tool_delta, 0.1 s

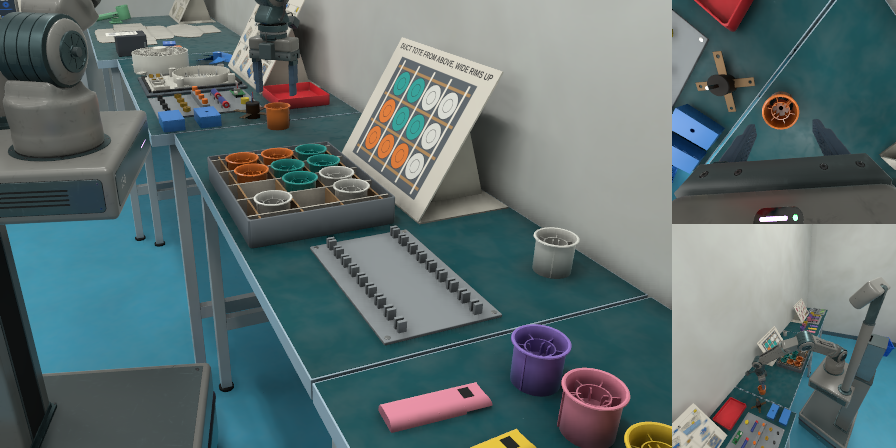R -147 376 1562, 0 100 0, 92 0 -40, 80. Base. Camera 1236, 0 43 90, 100 1 0

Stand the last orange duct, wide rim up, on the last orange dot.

R510494504500501500500 B500500500
